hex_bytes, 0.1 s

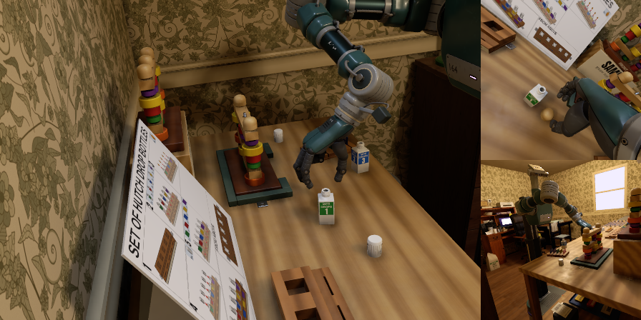R 131 503 859, -1 100 0, -99 -1 -14, 50, tips 15 14 124, 24 79 125, 7 80 125, -10 40 66, -21 40 59. Base. Camera 572, -5 45 89, 100 10 0

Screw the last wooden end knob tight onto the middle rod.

7FD8048178008008007B1800800800800800800800800800800800800800800800800800800
